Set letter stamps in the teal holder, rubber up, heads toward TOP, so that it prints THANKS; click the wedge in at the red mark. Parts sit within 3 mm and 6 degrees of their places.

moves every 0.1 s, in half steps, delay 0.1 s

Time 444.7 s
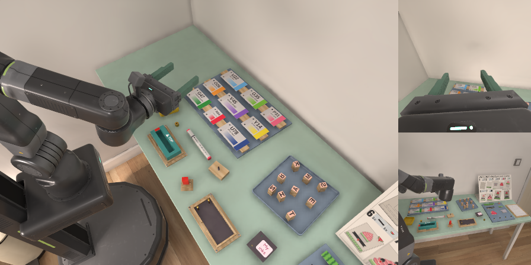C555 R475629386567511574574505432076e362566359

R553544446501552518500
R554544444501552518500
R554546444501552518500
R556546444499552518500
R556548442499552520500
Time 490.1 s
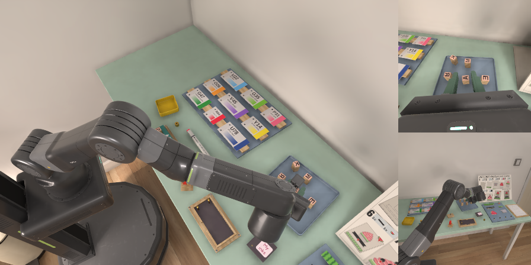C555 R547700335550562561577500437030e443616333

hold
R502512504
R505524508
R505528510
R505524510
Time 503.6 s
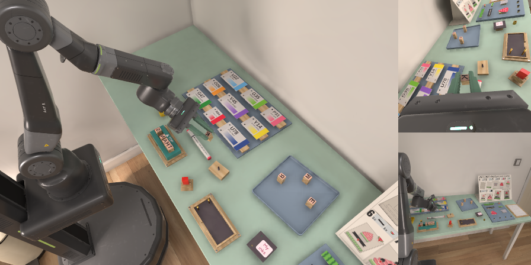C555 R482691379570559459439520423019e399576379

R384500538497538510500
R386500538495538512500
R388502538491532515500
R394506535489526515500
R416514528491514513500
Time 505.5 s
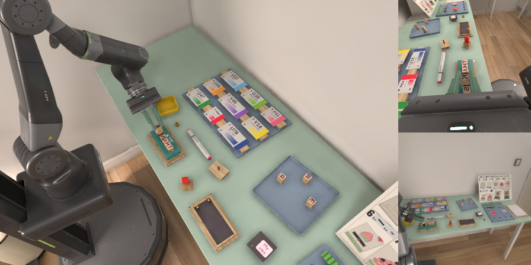C555 R441695392541561433415500448019e391577394

R500514496500500502500
R500522496
R500528498
R500528498
R498526498
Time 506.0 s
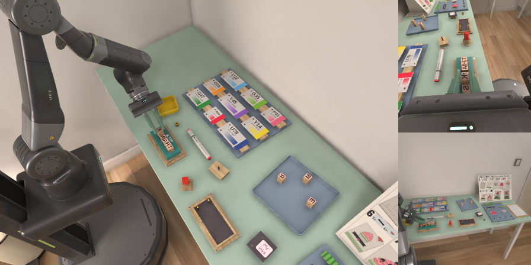C555 R442700392541561432415499448019e394579396

R498522498
R500518498
R502510494
R503504490
R503502490
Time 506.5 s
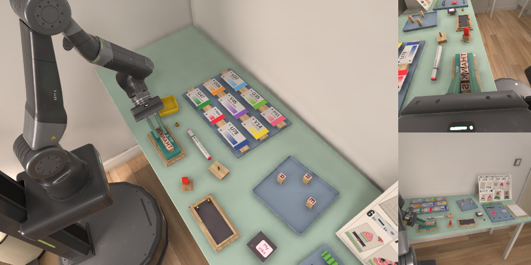C555 R442705391541562433415500448019e398582400

R501504492
hold
hold
R500504496500500500511
hold
hold
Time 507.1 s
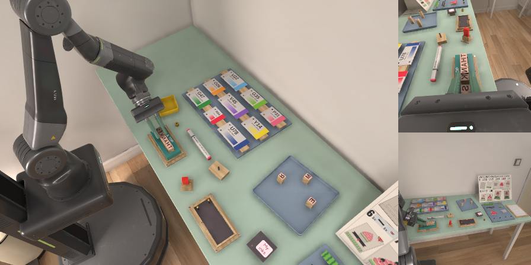C555 R442705390541561433415500448019e398582399

hold
R500500498
hold
R500490498
R500474498
R505458486504504498500
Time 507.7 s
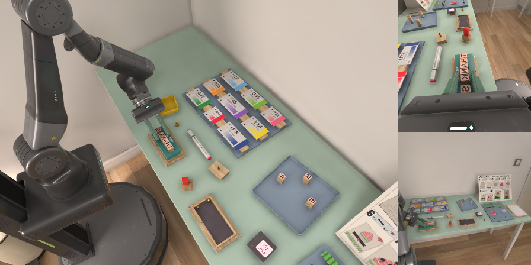C555 R443705390541561433415500448030e398582399

R517448461508514493500
R534456434510522495500
R544478413508530499500
R550494402504532504500
R552498402504532504500
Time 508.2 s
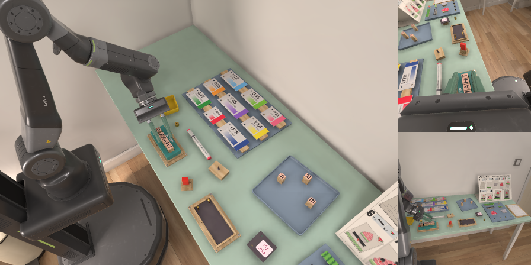C555 R449695377532565431408505462030e395576385

R550500404504530504500
R544504407504528504500
R533510420502522504500
R520516439500516504500
R510514463500510502500
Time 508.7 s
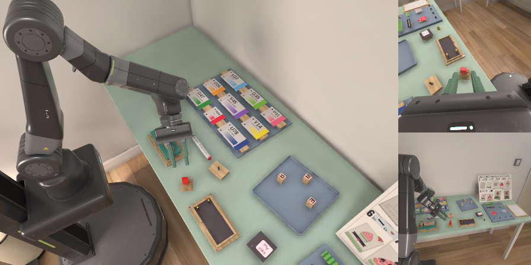C555 R462696353510569428401501488030e407579373

R503506486
hold
hold
hold
hold
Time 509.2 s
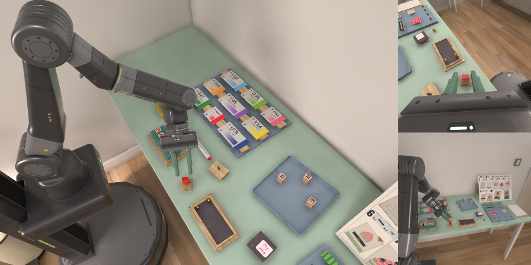C555 R464698348506569428400500492030e410581371

R496498500
hold
hold
R498498500
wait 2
R498510498500504500500
R498522494500510500500
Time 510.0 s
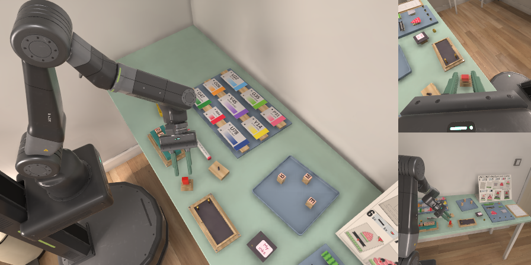C555 R463698348506569428400500492030e410581371

R499528490
R499526490500504500500
R497520492
R498514494
hold
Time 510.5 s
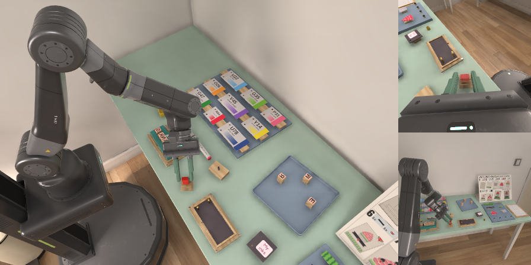C555 R464705346502569427400500497030e416584371

hold
R498498500500500500483
R498500500
hold
hold
hold
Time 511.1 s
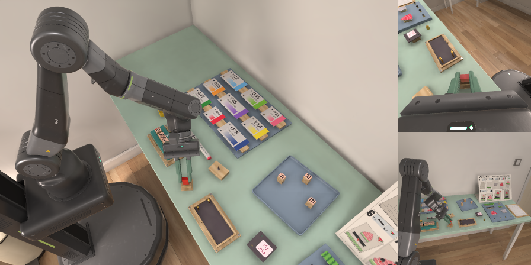C555 R464706346502569427400500497020e417585371

hold
R498498500500500500493
hold
R498498500500500500504
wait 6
R498484500
R498468500
R496450502500500496500
R493442509500498494500
R480448535502492494500
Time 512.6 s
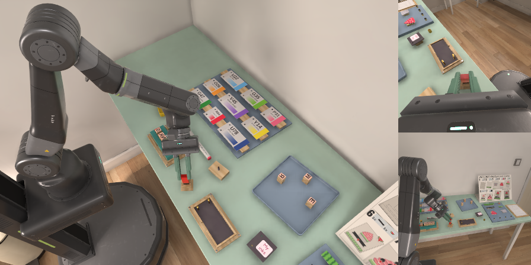C555 R464700346502569427400501497020e412582370

R468460562502486496500
R459476583500480498500
R454490593500478502500
R450498598498476504500
R450498598498474504500
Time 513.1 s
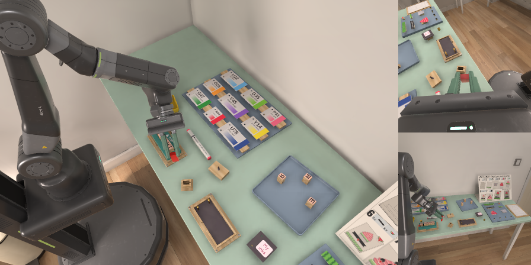C555 R455691363515569429402503483020e398575376

R452498595500472502500
R452498595502472502500
R452500593500472502500
R456502587500474500500
R466510568500480502500
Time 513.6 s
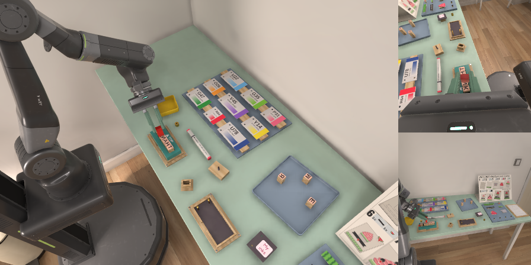C555 R442690389531568434409501458020e388574386

R477514546498486504500
R489510523498492502500
hold
R500500498502500500500
hold
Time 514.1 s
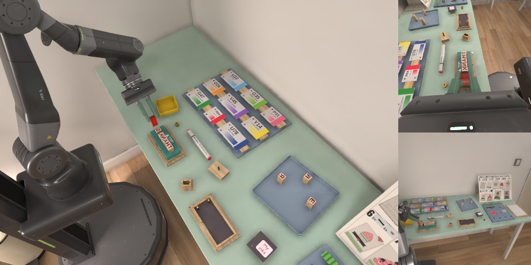C555 R436692400538568437415500448020e386575392

R500502498
R500508498
R500514498
R500522498
R500526498
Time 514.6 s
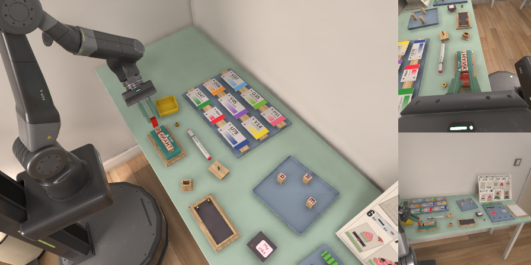C555 R437694400538568438415500448020e387575392

R502518496
R502504494
R503498490
R503498490
R505500490
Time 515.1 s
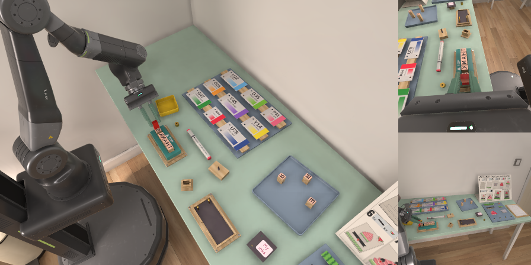C555 R437698399538569438415500448020e390577394

R505500490
hold
R498498500
hold
hold
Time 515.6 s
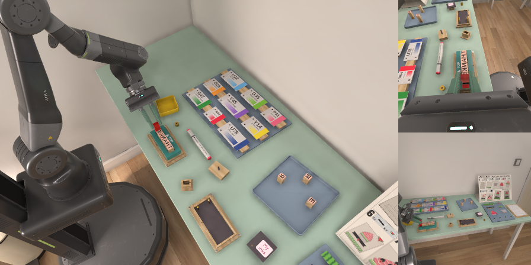C555 R438698397538569438415500448020e390577393

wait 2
R500500498
hold
R500500496
hold
R500498498
hold
R500500500
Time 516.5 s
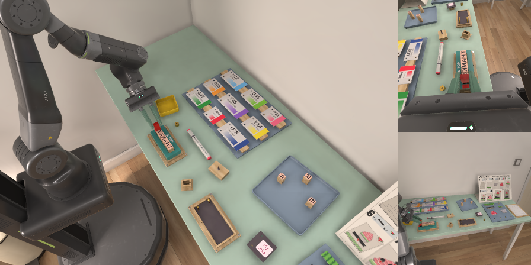C555 R438698397538569438415500448020e390577393

R498510500
R498520498
R498522498
R500520498
R500516498
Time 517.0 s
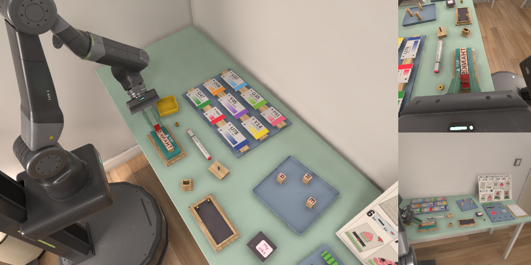C555 R438702397538568438415500448020e392578396

R498512498
R498514500
R498516500
R500516498
hold
